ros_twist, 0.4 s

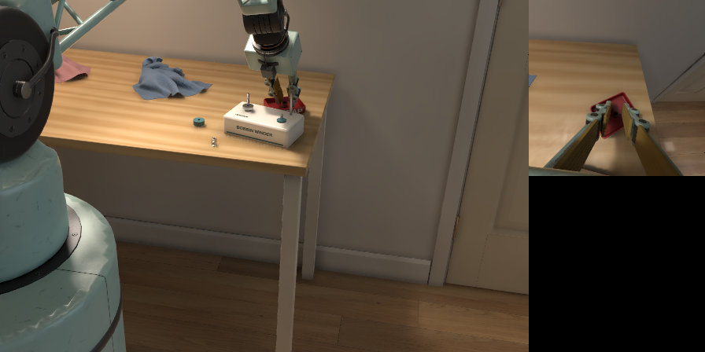R 1216 -144 41, 57 -10 -82, -16 -99 0, 28. Camera -498 -382 768, 86 15 -49, 18 -98 3

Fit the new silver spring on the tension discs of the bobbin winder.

twist: {linear: {x: -0.093, y: 0.048, z: 0.131}, angular: {x: -0.07, y: -0.01, z: 0.18}}
gripper: {position: 0.028}
